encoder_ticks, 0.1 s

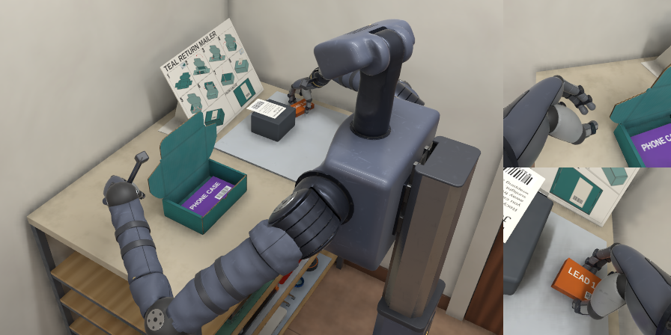R joints 27 61 -23 54 72 -43 -10, 544 -653 844, 1 0 -100, 97 -25 1, 47, tips 15 14 124, 23 75 125, 6 75 125, -10 40 59, -21 39 54. L joints 38 40 -36 99 59 -55 48, 603 134 984, 0 -64 -77, -100 0 0, 16, tips 15 -31 124, 24 -62 125, 6 -63 125, -10 -41 66, -21 -39 60. Torso joints 739. Base. Camera -250 897 1980, 42 -65 -64, -84 -54 0
2351,2744,1784,2660,2867,1563,1931,47,15,14,124,23,75,125,6,75,125,-10,40,59,-21,39,54,2483,2507,1633,3176,2724,1428,2593,16,15,-31,124,24,-62,125,6,-63,125,-10,-41,66,-21,-39,60,739,0,0,2048

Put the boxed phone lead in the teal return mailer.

2355,2788,1768,2711,2876,1541,1974,32,16,35,120,22,65,123,6,65,122,-10,41,58,-21,39,53,2482,2508,1633,3176,2724,1428,2593,17,15,-31,124,24,-62,125,6,-63,125,-10,-41,66,-21,-39,59,740,0,0,2048
